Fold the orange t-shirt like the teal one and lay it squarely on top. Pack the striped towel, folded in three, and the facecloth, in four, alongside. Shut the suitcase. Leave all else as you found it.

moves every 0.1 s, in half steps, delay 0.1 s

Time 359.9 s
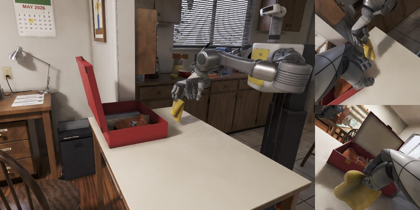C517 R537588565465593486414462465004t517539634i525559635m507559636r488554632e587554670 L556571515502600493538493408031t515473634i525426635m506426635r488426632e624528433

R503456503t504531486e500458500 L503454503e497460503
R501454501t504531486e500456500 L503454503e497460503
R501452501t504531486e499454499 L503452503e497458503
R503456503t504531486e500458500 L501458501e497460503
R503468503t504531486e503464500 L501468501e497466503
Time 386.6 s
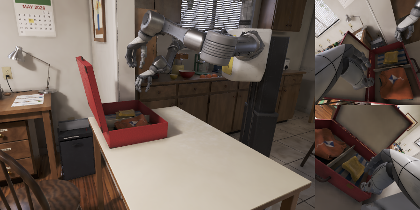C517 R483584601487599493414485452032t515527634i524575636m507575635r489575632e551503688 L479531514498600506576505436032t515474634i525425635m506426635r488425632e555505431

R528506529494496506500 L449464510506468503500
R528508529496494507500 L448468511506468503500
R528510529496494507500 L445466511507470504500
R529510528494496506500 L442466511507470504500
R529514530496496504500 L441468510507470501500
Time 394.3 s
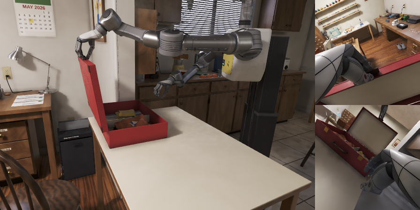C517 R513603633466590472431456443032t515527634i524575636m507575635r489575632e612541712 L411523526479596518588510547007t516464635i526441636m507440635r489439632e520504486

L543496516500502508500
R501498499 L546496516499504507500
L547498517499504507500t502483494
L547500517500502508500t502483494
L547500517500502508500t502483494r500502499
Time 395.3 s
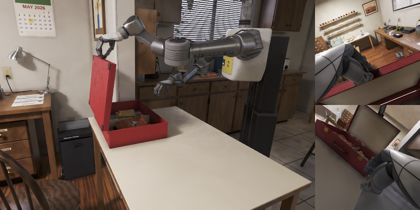C517 R513603633466590472431456443032t515527634i524575636m507575635r489575632e611541712 L433523536465592516587525543002t517460634i525443636m507442635r489441631e525512471

L527504509502502504500t501487495
L518504504t501486495
Lt501486495r499499500
Lt501485495
Lt501485495i499508497
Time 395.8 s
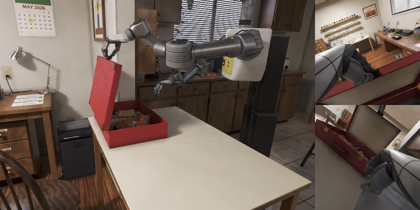C517 R513603633466590472431456443032t515527634i524575636m507575635r489575632e611541712 L438523538462591516586528542002t517461634i524444636m507442635r489441630e526514469

Lt501486495r500498501
L508502500501500501500t501486495
L520504505500502503500t501486495
L531508511499504504500t501486495
L540510513499504507500t501486495i498509496
L546514516500504508500t501486495
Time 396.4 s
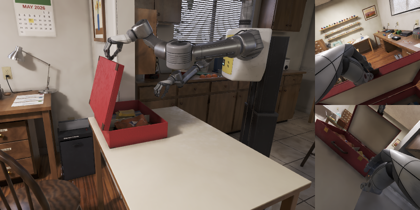C517 R513603633466590472431456443032t515527634i524575636m507575635r489575632e611541712 L442524540461591516586530540002t517461634i525443636m507442635r489441630e527515468

L549516519499504510500t501486495r500497502
L551518518497504509500t501486495e507520493
L551522518497504509500t501485495r500496502e506516494
L551524518499504510500t501486495
L551526518499506510500t501486495
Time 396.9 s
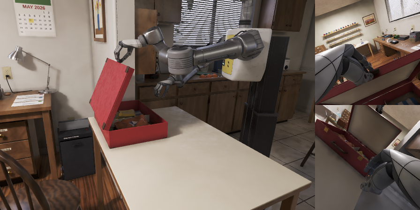C517 R513603633466590472431456443032t515527634i524575636m507575635r489575632e611541712 L454528545454587514585539537002t517461634i526443636m507442635r489441629e529520467

L549528519499506507500t501486495
L547528517499506507500t501485496r500495502
L543528516499504507500t501485495r500495503
L537526513499504507500t501485495
L521516507t501485495r500495503
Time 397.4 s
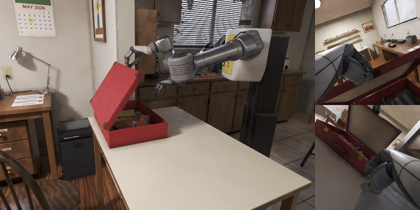C517 R513603633466590472431456443032t515527634i524575636m507575635r489575632e611541712 L466535551447584513582547532002t517461634i526443636m507442635r489440629e530527467

L508508500t501485495
Lt501485495
Lt501485495r500494503
L503502497501502501500t501485495
L513508504499500507500t501485495e499502504
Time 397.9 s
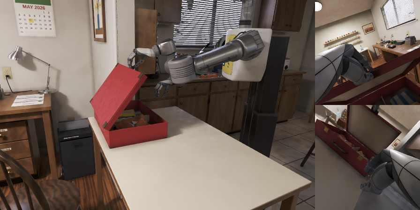C517 R513603633466590472431456443032t515527634i524575636m507575635r489575632e611541712 L469537552445583513582549531002t517461635i526443636m507442635r489440629e530529468

L526516511495498514500t501485494
L533522515492496520500t501485494
L536524515491494524500t501485494m499503498
L536526515491494524500t500486495i497510496
L533524512491496521500t500486495r500496502
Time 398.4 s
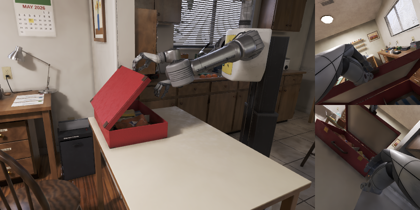C517 R513603633466590472431456443032t515527634i524575636m507575635r489575632e611541712 L475542555432573504571564530002t517460634i526443636m506442635r489439630e530534472

L523514508493498513500t500486495r500497502
L510504501t500486495r500499501
Lt500486495
Lt500486495
L504498498t500489496i499508497m500502499r500499501
L510504501497500506500t500496499i500503499m500501500r500500501
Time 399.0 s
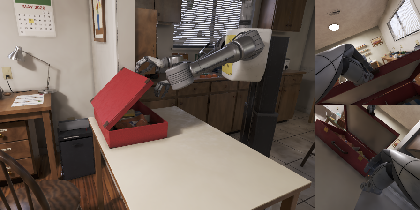C517 R513603633466590472431456443032t515527634i524575636m507575635r489575632e611541712 L478545556427568500565570529002t517460634i525443636m506442634r489438631e530538476

L517510505495498511500t500501500i500499500m500499500r500499500
L519514507495498514500
L519516507496498513500i499499500m500498500r500498500
L517518505496500510500t500500499i500498500r500498500e509526511
L517518505496500510500t500502499i500496500m500497500r500496500e513534510
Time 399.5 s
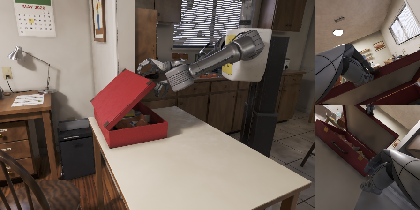C517 R513603633466590472431456443032t515527634i524575636m507575635r489575632e611541712 L481548558421561496558577527006t516463634i525442636m506441634r489437631e530541479

L518520504497502509500t499506499i500491500m500493500r500493500e516534504
L517520502499504507500t499509500i500488500m500490501r500491500e517530500
L517520502500506506500t498512500i500487500m500488501r500490500e517528494
L514520502500508506500t498514500i500488500m500488501r500489500e518528490
L514524502502510504500t498513499i500490500m500490500r500490500e524534487
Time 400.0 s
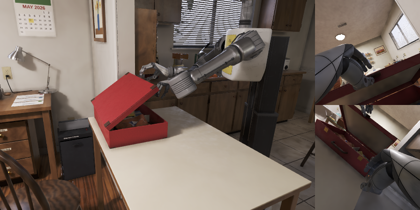C517 R513603633466590472431456443032t515527634i524575636m507575635r489575632e611541712 L485553560417555497553581524029t514475634i525429636m506430635r489427631e534549480

L513526501500510503500t499509499r500495500e531538485
L514526502500510503500e534542485
L516528504500512503500t500499500e534538485
L517534505499512501500t501496500e525528485
L517538505497512500500t501494500e518516487
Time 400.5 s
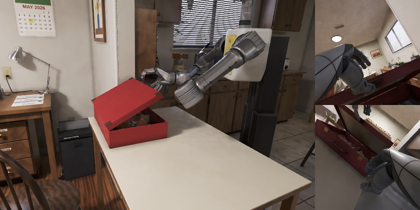C517 R513603633466590472431456443032t515527634i524575636m507575635r489575632e611541712 L488561561415553505553583519054t512490633i525419636m506420635r489418631e542559476

L517542505497512500500t501493501e514510485
L517540505497512500500t501493501e511506488
L517542505497512500500t501493501e510504490
L514542505497512500500t501494500
L514544505494510500500t501495500
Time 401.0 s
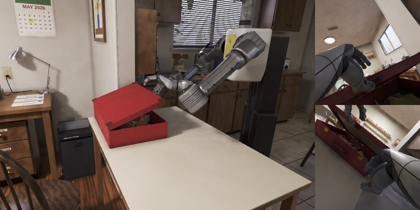C517 R513603633466590472431456443032t515527634i524575636m507575635r489575632e611541712 L493572564416553513554584511048t513483634i525419636m506420635r489418631e546562473

L514542505493508499500
L510540504493506499500t501496500e503504500
L510538504493506499500
L507534504494506500500
L506530503496506499500
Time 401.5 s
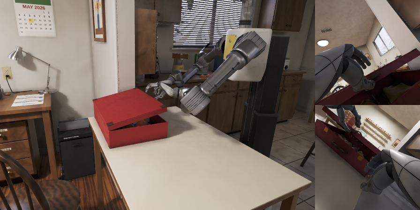C517 R513603633466590472431456443032t515527634i524575636m507575635r489575632e611541712 L495583566417554515555584502045t513480634i525419636m506420635r489418631e548564472

L504526501496504499500t500498499
L504518498496502499500
L503508500
L501502499t500499500
hold
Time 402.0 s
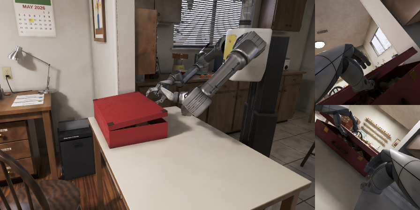C517 R513603633466590472431456443032t515527634i524575636m507575635r489575632e611541712 L496590567418555516555583497044t514480634i525419636m506420635r489418631e550566472

hold
L504504498
L506510500497500500500e496498504
L506516500496502499500
L504518501496502499500t500499500
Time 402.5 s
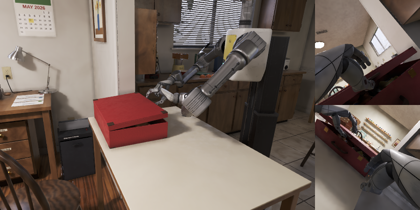C517 R513603633466590472431456443032t515527634i524575636m507575635r489575632e611541712 L497592567418555515555583496045t513481634i525419636m506420635r489418631e550566473

L506520500496502499500
L507520501496502499500
L506518500496502499500
L504516501
L503514500497500500500
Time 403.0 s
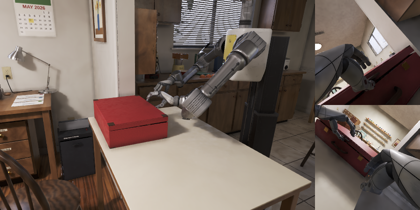C517 R513603633466590472431456443032t515527634i524575636m507575635r489575632e611541712 L497598567419556514556583491046t513481634i525419636m506420635r489418631e550567474

L504512498497500500500
L504508498
L503506500499500499500
hold
Lt500499500
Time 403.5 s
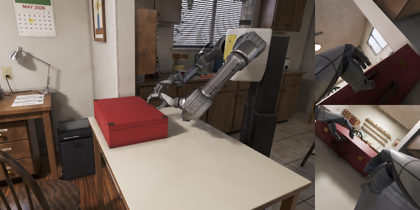C517 R513603633466590472431456443032t515527634i524575636m507575635r489575632e611541712 L498600568419557513556582490044t514480634i525419636m506420635r489418631e551568474

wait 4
L500498497
hold
hold
hold
L507498501t499503500i500497500m500496500r500497500e494496503
L514498502t499507500i500493500m500492500r500494500
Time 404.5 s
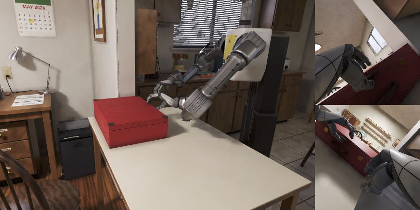C517 R513603633466590472431456443032t515527634i524575636m507575635r489575632e611541712 L497600568419557513556582490044t514479634i525419636m506420635r489418631e551568474

L518496504t498509500i500491500m500490500r500491500
L521496504
L524496504
L530496503
L533494503500502497500
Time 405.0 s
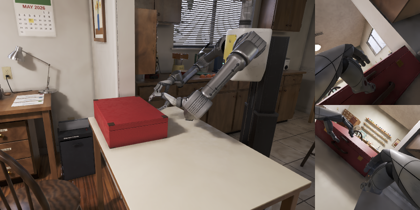C517 R513603633466590472431456443032t515527634i524575636m507575635r489575632e611541712 L503600569419557513556582490063t512488634i525410636m506409635r489409631e552570475

L534490502498502493500e501502499
L540486499498502490500e501500496
L542480496498502490500e505500491
L546474492498502487500e507500487
L548470490498502487500e507500487
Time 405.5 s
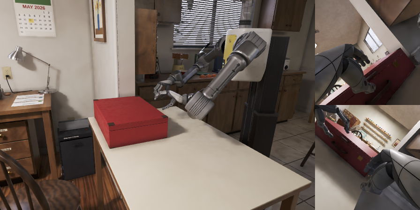C517 R513603633466590472431456443032t515527634i524575636m507575635r489575632e611541712 L513597569424563514562577488063t512489634i525410636m506409635r489409631e554571474

L548468487498502487500e505500489
L548466487498502490500e507500490
L546464486498502490500e507502490
L546466486498502490500e510504493
L543468486500502492500e521514492
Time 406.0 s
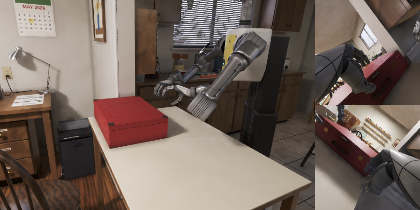C517 R513603633466590472431456443032t515527634i524575636m507575635r489575632e611542712 L525588566432572514570570485063t512489634i525410636m506409635r489409631e556571471

L536472488500500494500e532524492
L522482491e524518495
L510492496500500500500
L501500499
hold
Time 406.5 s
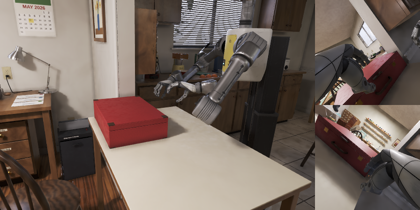C517 R513603633466590472431456443032t515527634i524575636m507575635r489575632e611541712 L532584565435574514573567484063t512489634i525410636m506409635r489409631e561575469

hold
hold
hold
hold
hold
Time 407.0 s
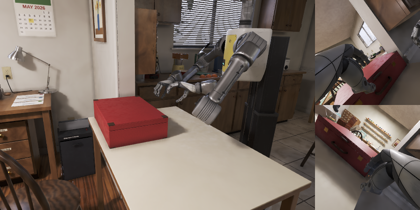C517 R513603633466590472431456443032t515527634i524575636m507575635r489575632e611541712 L532584565434574514572567484063t512489634i525410636m506409635r489409631e561575470

hold
hold
hold
hold
hold
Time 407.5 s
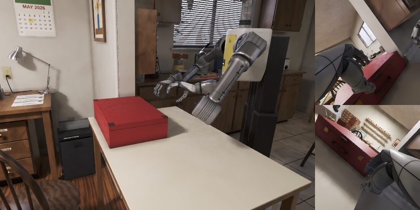C517 R513603633466590472431456443032t515527634i524575636m507575635r489575632e611541712 L532584565435574514572567484063t512489634i525410636m506409635r489409631e561575470

done
